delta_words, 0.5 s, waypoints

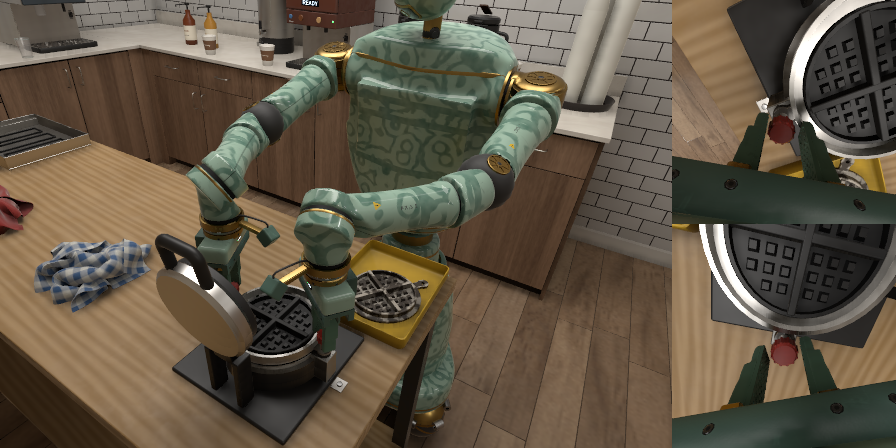R -168 503 580, 0 100 1, -13 1 -99, 33. L 1 503 473, 0 100 -1, -38 1 93, 33. Base. Camera 604, 2 53 85, 100 -4 0

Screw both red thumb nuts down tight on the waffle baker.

R right 1 up 1 near 1 ccw 63 L right 1 near 1 ccw 63 tipleft 1 B500500500
